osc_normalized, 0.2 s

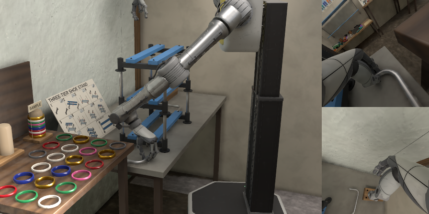R 572 -459 569, -17 13 -98, 78 -58 -22, 59, tips 12 13 134, 26 88 136, 7 88 135, -11 43 71. L 464 328 16, 0 0 -100, 95 -31 0, 10, tips 16 -36 134, 25 -61 136, 7 -62 134, -11 -44 64. Base. Camera 294 2029 809, 6 -95 -31, -100 -6 0

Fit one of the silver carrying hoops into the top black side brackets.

[0.000, 0.000, 0.000, 0.000, 0.000, 0.000, -0.14, 0.000, 0.000, 0.000, 0.000, 0.000, 0.000, 0.000, 0.000, 0.000, 0.000, 0.000, 0.000, -0.079, -0.017, 0.003, 0.001, 0.003, 0.066, 1.00, 0.000, 0.000, 0.000, 0.000, 0.000, 0.000, 0.000, 0.000, 0.000, 0.000, -0.001, -0.006, 0.000, 0.000, 0.000]
